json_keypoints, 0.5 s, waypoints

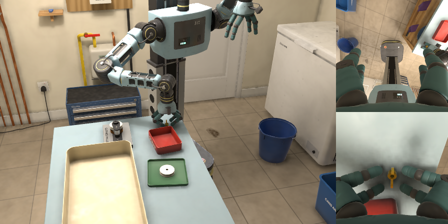R 362 -302 -1, 0 0 -100, 36 93 0, 29, tips 19 -22 109, 19 23 109, -19 22 108, -19 -22 108. L 474 2 421, 0 0 -100, 0 -100 0, 112, tips 19 66 131, 19 -66 131, -19 -66 131, -19 66 131. Base. Camera 1460 -1008 859, -72 47 -52, 54 84 0
{"right": {"points": [362.7, -302.0, 119.4, 353.6, -324.5, -0.6, 371.3, -278.7, -0.5], "thumb": [18.6, -22.3, 108.9], "index": [18.6, 23.0, 108.9], "middle": [-18.6, 21.6, 108.4], "ring": [-18.6, -21.8, 108.4]}, "left": {"points": [474.7, 1.8, 540.9, 474.5, -63.8, 420.8, 474.4, 67.9, 421.1], "thumb": [18.6, 66.1, 131.0], "index": [18.6, -66.1, 131.0], "middle": [-18.6, -66.1, 131.0], "ring": [-18.6, 66.1, 131.0]}, "base": [0.0, 0.0, 0.000]}

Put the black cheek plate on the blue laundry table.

{"right": {"points": [362.8, -302.0, 154.4, 353.4, -325.1, 34.4, 371.6, -278.1, 34.5], "thumb": [18.6, -23.5, 109.1], "index": [18.6, 24.1, 108.9], "middle": [-18.6, 23.7, 109.7], "ring": [-18.6, -23.7, 109.0]}, "left": {"points": [474.9, 1.6, 540.7, 474.7, -64.0, 420.6, 474.7, 67.7, 420.9]}}
